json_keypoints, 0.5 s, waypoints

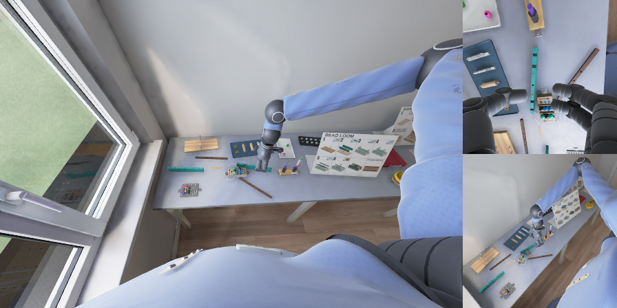R 609 -214 133, 14 0 -99, -96 25 -13, 40, tips 0 -33 158, 15 30 160, -15 30 160. Camera 132 -12 848, 61 -5 -79, -9 -100 0
{"arm": {"points": [592.7, -214.4, 251.5, 637.8, -221.7, 136.6, 579.9, -206.3, 128.7], "thumb": [0.0, -32.5, 158.3], "index": [15.2, 30.3, 160.2], "middle": [-15.2, 30.4, 159.8]}}

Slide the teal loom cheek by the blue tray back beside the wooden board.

{"arm": {"points": [514.2, -227.7, 320.3, 581.8, -235.1, 216.9, 526.6, -219.8, 197.5], "index": [15.2, 30.4, 160.2], "middle": [-15.2, 30.9, 159.6]}}
